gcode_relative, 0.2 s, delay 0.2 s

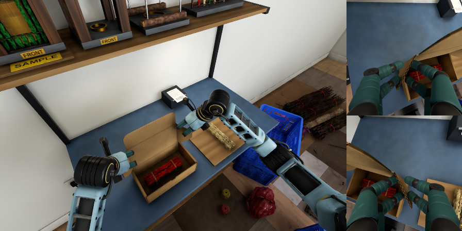R 603 -181 183, 43 26 -86, 26 -95 -16, 11, tips 18 -19 129, 19 8 126, -19 14 129, -19 -8 126. L 603 92 184, 42 -31 -85, -26 -94 21, 12, tips 19 20 129, 19 -9 126, -19 -16 129, -19 9 126. Base. Camera 271 112 743, 55 -40 -74, -58 -81 0

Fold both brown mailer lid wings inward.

T1 G91 G1 X-4.1 Y5.6 Z-0.8 A1.9 B3.0 C-3.0 S0.0
T1 M100 (thumb) 0.1 1.5 0.2
T1 M100 (index) 0.0 -2.0 0.5
T1 M100 (middle) 0.0 -2.1 -0.3
T1 M100 (ring) 0.0 1.2 -0.1
T2 G91 G1 X-4.2 Y-8.0 Z0.4 A-3.0 B3.3 C0.4 S14.9
T2 M100 (thumb) 0.0 2.9 0.6
T2 M100 (index) 0.0 -4.2 1.4
T2 M100 (middle) 0.0 -4.6 1.5
T2 M100 (ring) 0.0 4.2 1.4
